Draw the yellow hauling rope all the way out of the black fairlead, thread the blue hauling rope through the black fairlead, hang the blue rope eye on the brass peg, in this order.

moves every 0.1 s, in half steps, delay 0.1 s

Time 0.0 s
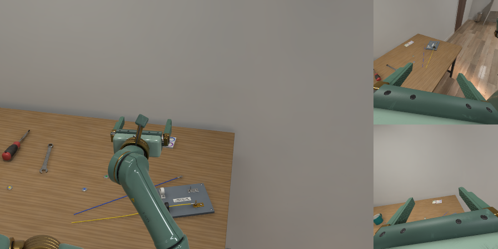C534 R484707550512507599599494488110e508762468 L381740525574550545536528411110e273737506

hold
R500494498 L500494498e498488496
R502480496e498488508 L500480496e495466488
R502462494502500500500e497474514 L500462496502500500500e493444480
R502446494e499460516 L500448496e495434478
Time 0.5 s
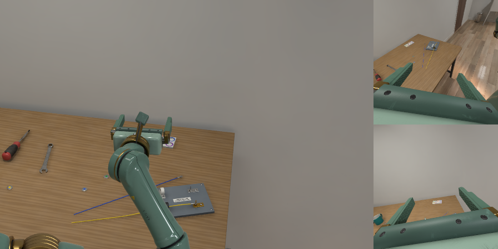C534 R484704549512507599599495489110e508761468 L381737525574550545536528411110e273733505

R500452496e500458510 L500452496e497442480
R500460498e500462504 L500460498e497452484
R500468500e500468500 L500468500e499462486
R500468500e500468500 L500468500e499464486
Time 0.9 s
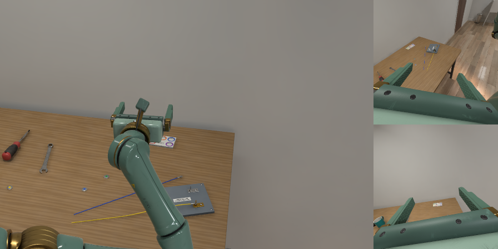C534 R485695549512506599599495488110e508753471 L381727524574550546536529411110e272721501

R500468500e498468500 L500468500e499464488
R500464500e498464502 L500464502e499460486
R498470502498500500500e496468502 L498468502e497462486
R498484502e494482502 L498484502498500500500e497474488
